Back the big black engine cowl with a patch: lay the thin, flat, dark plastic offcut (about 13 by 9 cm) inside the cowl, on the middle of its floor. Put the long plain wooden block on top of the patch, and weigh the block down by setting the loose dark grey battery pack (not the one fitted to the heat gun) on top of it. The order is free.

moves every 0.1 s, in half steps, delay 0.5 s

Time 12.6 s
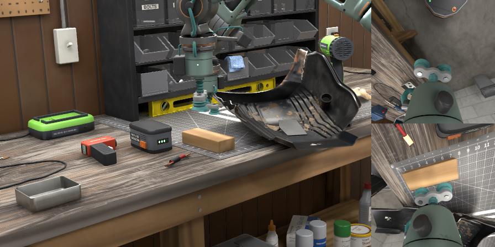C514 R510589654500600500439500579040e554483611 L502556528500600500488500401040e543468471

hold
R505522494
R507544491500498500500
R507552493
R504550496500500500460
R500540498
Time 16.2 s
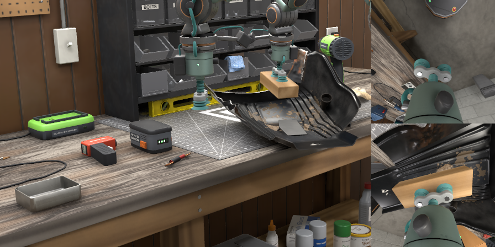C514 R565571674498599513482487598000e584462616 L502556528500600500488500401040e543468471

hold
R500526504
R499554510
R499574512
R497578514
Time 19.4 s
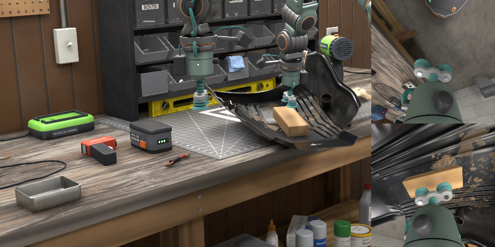C514 R571587678498599515486485598040e583471626 L502556528500600500488500401040e543468471

R396498477496486500500
R396500475494486499500
R396500475494484499500
R398500477496484500500
R398500477496486500500
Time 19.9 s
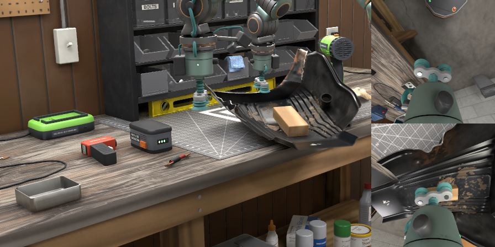C514 R548577672499599512476488596040e575467617 L502556528500600500488500401040e543468471

R396500475494486499500
R398502477494486499500
R398504477496486500500
R398508477496486502500
R402510478496488502500
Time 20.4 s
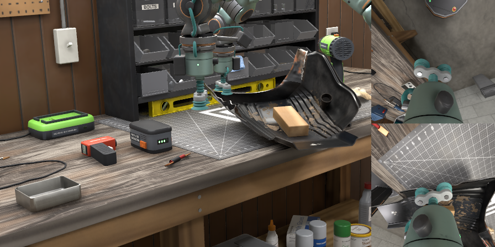C514 R520576666499600507463493593040e563476615 L502556528500600500488500401040e543468471

R411514481496490500500
R421518482498490502500
R437522486
R453520489500496502500
R471514493
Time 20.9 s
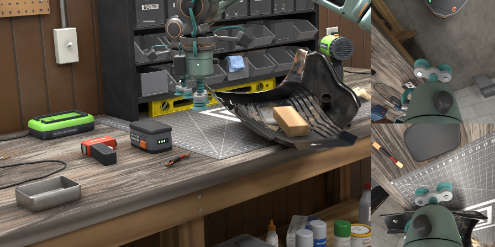C514 R492577660500600502451498587040e551491615 L502556528500600500488500401040e543468471

R488508497
hold
hold
hold
hold
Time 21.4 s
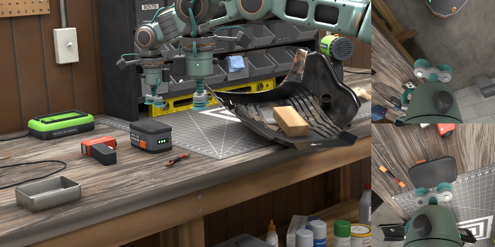C514 R472582656500600500445500583040e542513615 L502556528500600500488500401040e543468471

R498522498
R496544496
R498554498
R498552500500500500460
R500540500
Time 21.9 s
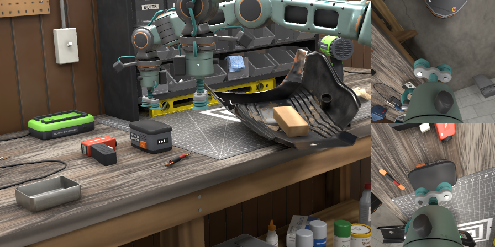C514 R471583656500600500445500583040e541516615 L502556528500600500488500401040e543468471

R500528498
R500512498
hold
hold
R500506500
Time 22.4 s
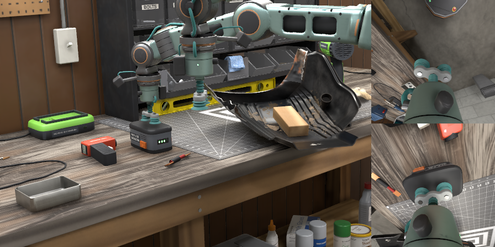C514 R470595655500600500444500583040e540523615 L502556528500600500488500401040e543468471

R500504500
R500484500
R500460500
R502426498
R508402497
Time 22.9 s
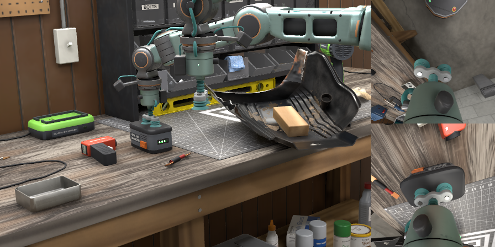C514 R470596655500600500445500583000e540526615 L502556528500600500488500401040e543468471

R518388498500502500500
R530390503502506500500
R551402511504510500500
R571418515504512500500
R589438517502512500500e551396489
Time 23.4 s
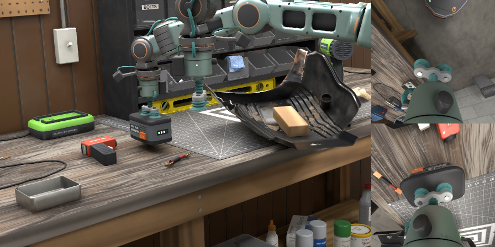C514 R470587655500600500445500583000e541519615 L502556528500600500488500401040e543468471

R600454520504514500500e554406485
R608474521504516500500e556420488
R608486523504514500500e555432492
R608492523504514500500e551442493
R608494523504516500500
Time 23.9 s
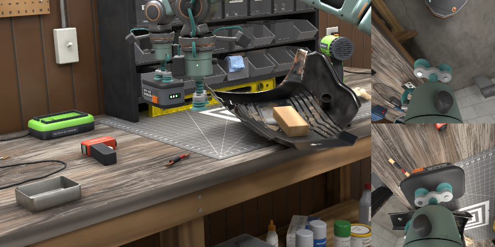C514 R483563657500600503451498587000e549492613 L502556528500600500488500401040e543468471

R610496523504516500500
R610494523504516502500
R610494523504516502500
R608496521504514500500
R608498523506514501500e541474496
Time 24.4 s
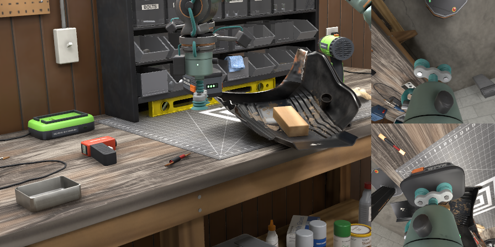C514 R511559663499600506463494593000e563472610 L502556528500600500488500401040e543468471

R606500523506514501500
R604502523504512500500
R600506520502512502500
R590512519502510502500e527494511
R577516516502508500500e502502504
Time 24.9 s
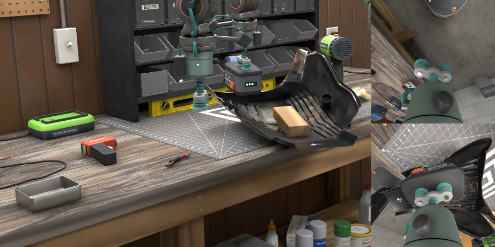C514 R540560669498599510476490597000e577461610 L502556528500600500488500401040e543469471

R557514512e494504503
R540512506502502500500e493506505
R522506502502502500500
hold
R502494500
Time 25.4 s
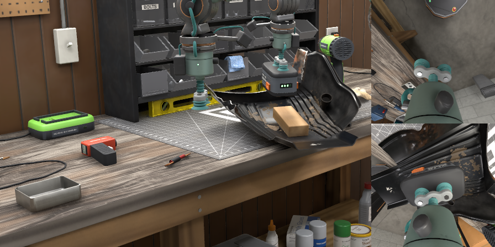C514 R566563674497599513487486598000e588457611 L502555528500600500488500401040e543468471

hold
hold
hold
R500516502
R499538506
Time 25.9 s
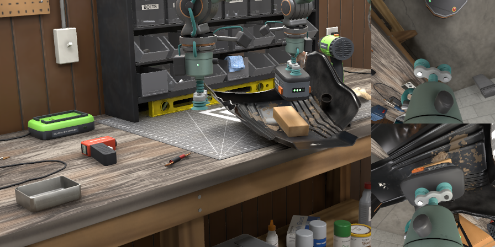C514 R574566676498599514489486598000e586458612 L502556528500600500488500401040e543468471

R501552508
R499556510
R499550506
R502540504
R500526502
R500514502
R500508500
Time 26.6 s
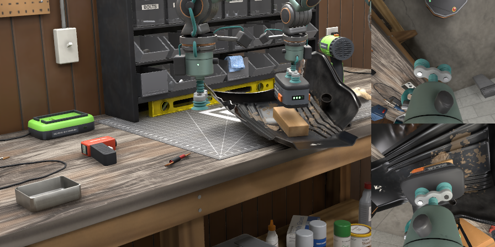C514 R574573677498599514489486598000e584462617 L502556528500600500488500401040e543468471

hold
hold
R500512502498498500530
hold
hold
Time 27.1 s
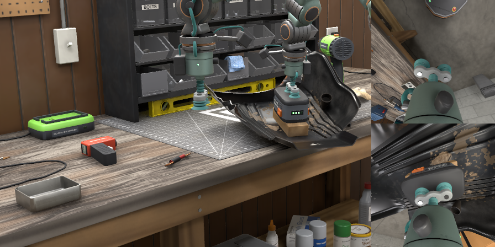C514 R573582678498599516489484598000e582468623 L502555528500600501488501401040e543468471

hold
hold
hold
R502496498
R502492498
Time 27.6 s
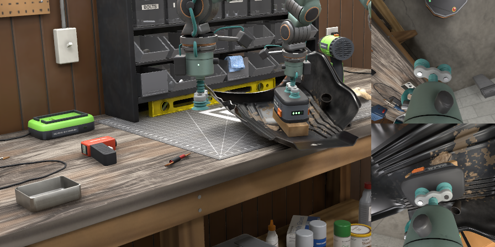C514 R573583678498599516488484598000e582468624 L502556527500600501488501401040e543468471

R500478496
R503456492
R506434483
R509418471
R514416465e509452429
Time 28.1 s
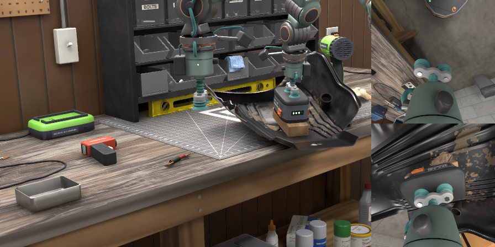C514 R573583679498599515488485598040e582469624 L502556528500600500488500401040e543468471

R516424463e490464425
R515440467e479476431
R513454471e483482446
R508472481e495488467
R505488492
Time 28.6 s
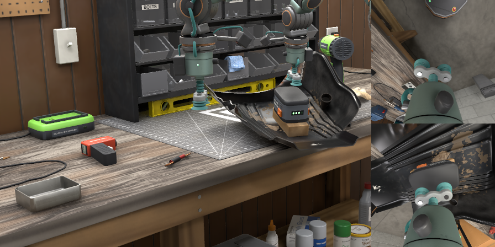C514 R574570675498599515488485598040e586460615 L502556528500600500488500401040e543468471

R502498498
hold
hold
hold
hold
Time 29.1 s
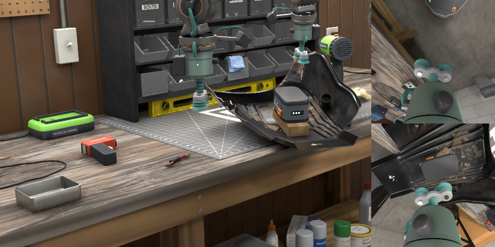C514 R578556667498599515488485598040e583453599 L502556528500600500488500401040e543468471

hold
hold
hold
hold
hold
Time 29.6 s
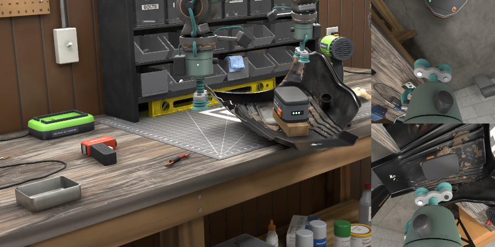C514 R578555667498599515488485598040e583453599 L502556528500600500488500401040e543468471

hold
hold
hold
hold
hold
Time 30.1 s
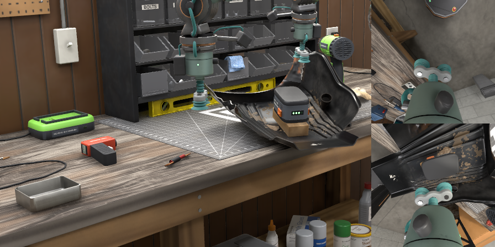C514 R578555667498599515488485598040e583453599 L502556528500600500488500401040e543468471

hold
hold
hold
hold
hold
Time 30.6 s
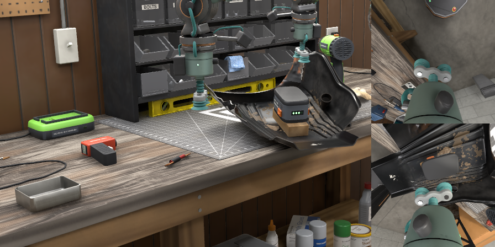C514 R578555667498599515488485598040e583453599 L502556528500600500488500401040e543468471

done
